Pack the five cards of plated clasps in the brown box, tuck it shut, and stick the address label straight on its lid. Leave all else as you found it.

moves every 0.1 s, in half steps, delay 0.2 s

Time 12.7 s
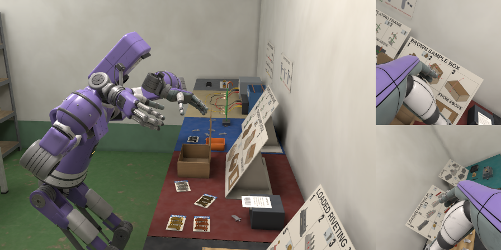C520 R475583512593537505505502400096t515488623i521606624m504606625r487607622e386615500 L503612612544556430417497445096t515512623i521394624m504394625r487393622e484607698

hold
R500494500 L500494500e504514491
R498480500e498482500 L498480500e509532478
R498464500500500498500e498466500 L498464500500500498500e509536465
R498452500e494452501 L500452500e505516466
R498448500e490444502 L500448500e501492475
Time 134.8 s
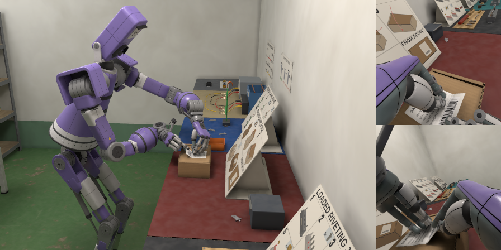C520 R496668645580541456472460413000t507544623i518544623m506544568r490541560e411668638 L505668637469591473436501577000t515459625i521449626m504450625r488451620e479629740

Rt508495502i498510503m500500504r500500503
Rt508488502i498517504m500500504r500499503
Rt507483501i497522502m500500503r500499503
Rt508482501i497524502m500500502
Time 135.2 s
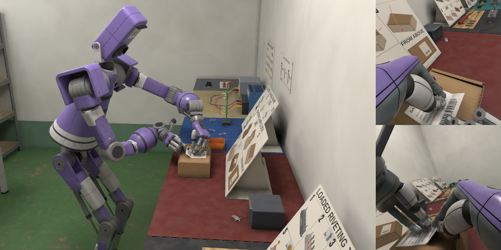C520 R496667645580541456472460413000t507544623i518545623m506544571r490541563e411668638 L504668637469591473436501577000t515459625i521449626m504450625r488451620e479629740

Rt508481501i498519498
Rt508483501i498514497
Rt508483502 Lr499496502
Rt503493502i500505500
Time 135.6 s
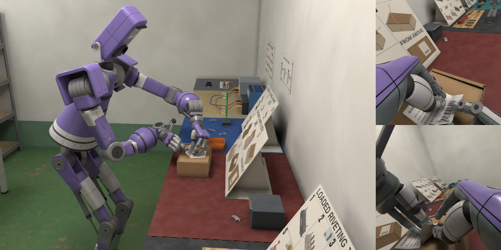C520 R495667644579541455472460413009t514532623i515569625m506544574r490540566e411668638 L504668637468591474436500577000t515459625i521449626m504450625r488453619e479629740

Rt499507500i501495501m500500499r500501499
Rt497512499i501492501m500500497r500500497
R497500499t497503500i500498501m500500501r500500501
Ri500498501m500500501r500500501
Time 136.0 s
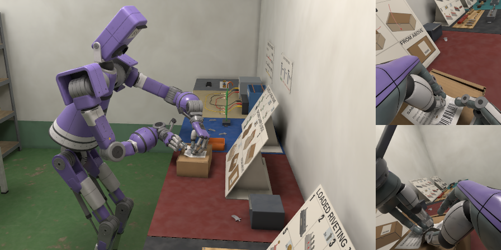C520 R496667645580541456472460413014t517528624i515571624m506544573r490540565e411668638 L504668637468591473436500577000t515459625i521449626m504450625r488453619e479629740

R498502501t499497501i500501501m500500502r500500502
R498502501t500504499i501495499m500500499r500500499
Rt500499500i500498500m500500501r500500501
R497500499t500502500i500498500r501500500
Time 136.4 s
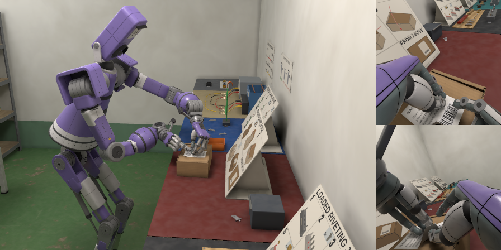C520 R495667645580541456472460413015t515527624i515570626m506544574r490540566e410668638 L504668637468591473436500577000t515459625i521449626m504450625r488453619e479629740

Rt500503499i500496499m500500498r500500498
R498500501t500499500i499500500m499500500r500501500
Ri499500500m500500501r500500501
Rm500500502
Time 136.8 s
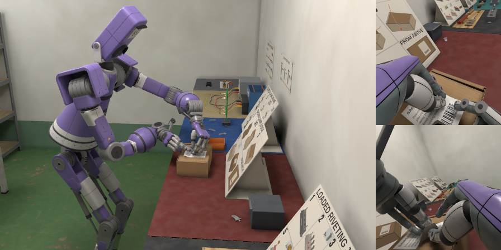C520 R495667645580541456472460413010t515530624i516566625m506543573r490540565e410668638 L504668637468591473436500577000t515459625i521449626m504450625r488453619e479629740

hold
hold
Rt500499500
hold
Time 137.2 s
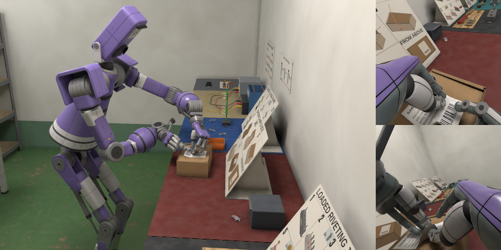C520 R494667645580541456472460413014t515527624i515568625m506543574r490540566e410668638 L504668637468591473436500577000t515459625i521449626m504450625r488453619e479629740

hold
R494502502
R488502502e482506508
R484500501e475508512
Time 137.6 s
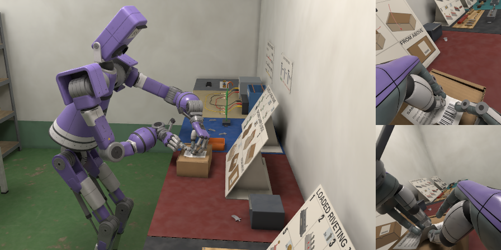C520 R494667645580541456472460413014t515526624i515568625m506543574r490540566e409668638 L504668637468591473436500577000t515459625i521449626m504450625r488453619e479629740

R480498502e476506510
R470496504e472506505
R458492505e458510507
R443486506e438512516
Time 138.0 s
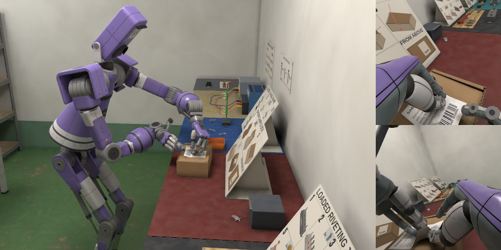C520 R490667646580541456472460413014t515526624i515568625m506543574r490540566e403670640 L504668637468591473436500577000t515459625i521449626m504450625r488453619e479629740

R434484505e425510522
R442484502e437506514
R456488502
R477494501
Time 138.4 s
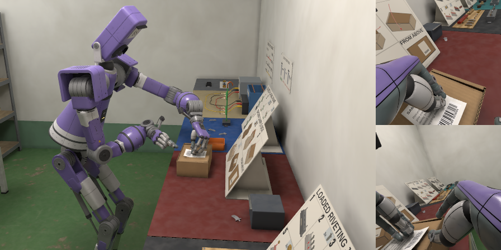C520 R478664647580542456472460412014t515526624i515568625m506543574r490540566e390672643 L504668637468591473436500577000t515459625i521449626m504450625r488453619e479629740

R494498500
hold
hold
hold
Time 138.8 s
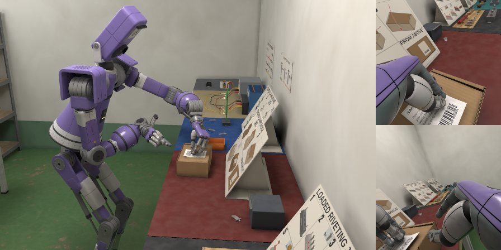C520 R473663647580541456472460413014t515526624i515568625m506543574r490540566e388672643 L504668637468591473436500577000t515459625i521449626m504450625r488453619e479629740

R500500500
hold
hold
L487506506499504503500
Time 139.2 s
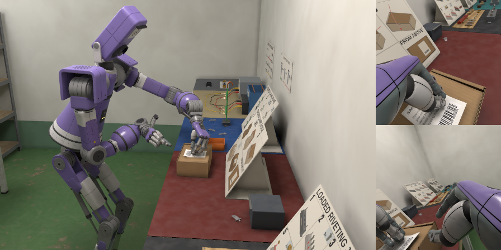C520 R473663647580541456472460413014t515526624i515568625m506543574r490540566e388672643 L504668637468591473436500577000t515459625i521449626m504450625r488453619e479629740

L473506513499508503500
L463508516501508502500
L463510514501506502500e494502521
L459510511501504502500
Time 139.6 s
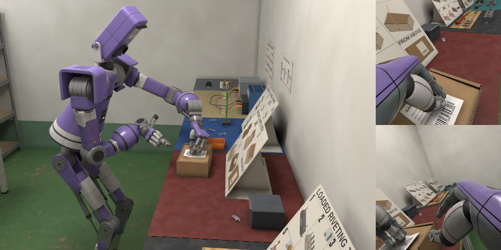C520 R473663647580541456472460413014t515526624i515568625m506543574r490540566e388672643 L500668639467591474439501579000t515459625i521449626m504450625r488451620e479630743

L458510507
L458510505
L462508506
L476508504
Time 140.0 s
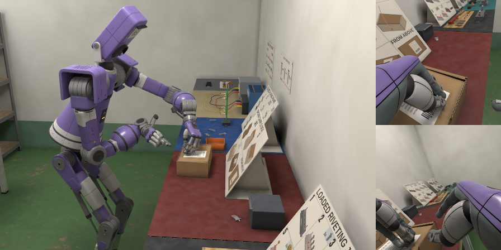C520 R473663647580541456472460413014t515526624i515568625m506543574r490540566e387672643 L493669641467591475441501581000t515459625i521449626m504450625r488451620e477631746

hold
hold
hold
hold
hold
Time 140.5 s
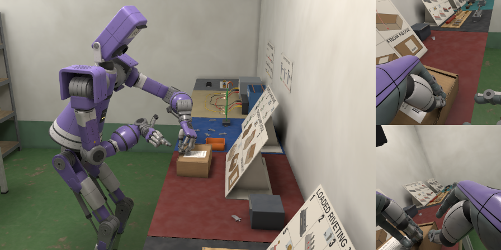C520 R473663647580541456472460413014t515526624i515568625m506543574r490540566e387672643 L489669642467591475441501581000t515459625i521449626m504450625r488452620e477631747

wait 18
R500496481499494503500t500494500i500506500 L497500505t500499499i500501499m500498500r499496502
R502492461498486507500t500488500i500511500 L499490511501498502500t500509500i500490501m500492500r499491502
R506492448497478511500t500484500i500515500 L504476518500496500500t500521500i501480501m500481500r498476502
R509494443496474514500 L509466527497494499500t500525500i500471501m500477501r500473501
R509496444497470516500 L514468542497490499500i500482499m500483500r501480500
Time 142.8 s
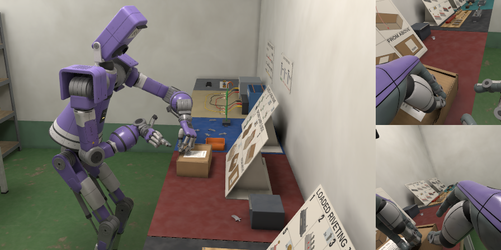C520 R474662640581545463483458411030t515516624i515578625m506543575r490540566e384672635 L489666644467591475440500580010t515467624i521441626m504443625r487442622e477630749

R511498450497468518500e478484406 L518474555497486497500i500490499m500487500r501490499
R512500452495466518500i500501500e483478402 L519480563499484496500i500497499
R514502451495466516500e483470402 L522484567499484496500
R514502451497468516500e484462404 L522488567497484497500
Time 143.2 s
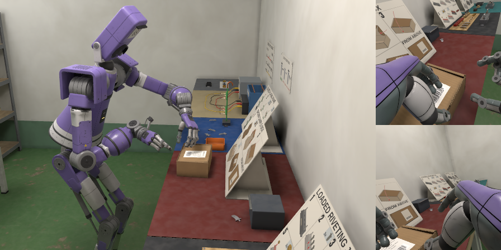C520 R476662630582555481510455411039t515509624i515584625m506543575r490540566e379669615 L493660655472591470433503574048t515485624i521422626m504422626r487421622e474627761

R514500451497468518500e487450401 L522486568496484495500
R512500454497468518500e487442401 L519486565499484496500
R512498452497468516500 L521484565499484496500
R509496451495466516500 L521484565497484497500
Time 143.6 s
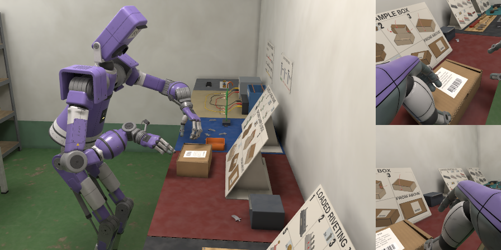C520 R479662621577563497533455417040t515509624i515584625m506543575r490540566e376659594 L498658667478591466425507566050t515486624i521421626m504421626r487420622e468623774

R507492451495466518500 L522482567497484497500
R502488453497468518500 L519484565497484497500
R498484454497468518500 L521482565499484496500
R495480458497468518500 L521484565499484496500e464462543
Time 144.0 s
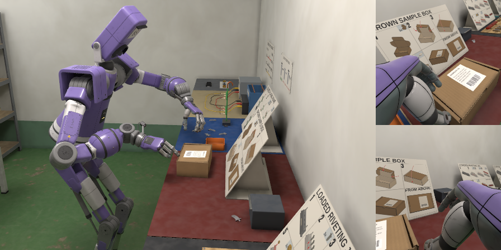C520 R480661611568573513558459430040t515509624i515584625m506543575r490540566e373639574 L503654681485591461418510556050t515486624i521421626m504421626r487420622e460617785

R493476458497468518500 L521484565496484495500e461460542
R489474459495466518500 L522484567496482495500e460462538
R486472463495466518500 L522484567499482496500
R484470465495468518500 L521484565499486496500
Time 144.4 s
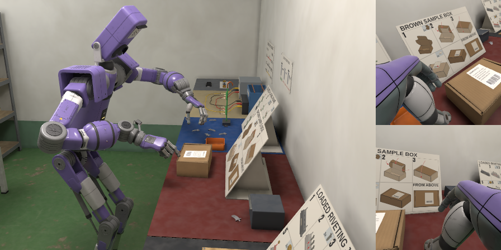C520 R478657602550582527580468450040t515509624i515584625m506543575r490540566e371611562 L508650697494590458411515544050t515486624i521420626m504421626r487420622e452609794

R484474465497468518500 L520486561499488496500
R483472459497468518500 L518488555499492498500
R482468457499472515500 L515488546
R486468456499480511500 L513490534500498500500
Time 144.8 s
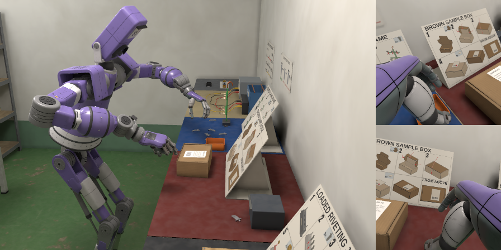C520 R474651595534588534592477470040t515509624i515584625m506543575r490540566e369588560 L512647709500590457408517535050t515486624i521420626m504421626r487420622e445602800

R491472459500490506500 L510494524
R496482474501496502500 L506498513
R499494490 L501498504
hold
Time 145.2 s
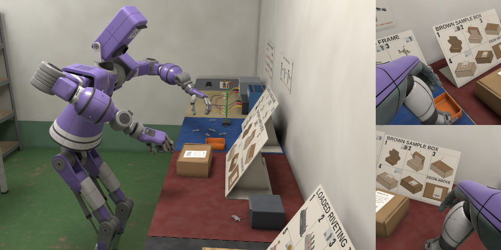C520 R471645586523590537597482482040t515509624i515584625m506543575r490540566e378561566 L515645716501590456408517534050t515486624i521420626m504421626r487420622e442599801

hold
hold
hold
hold
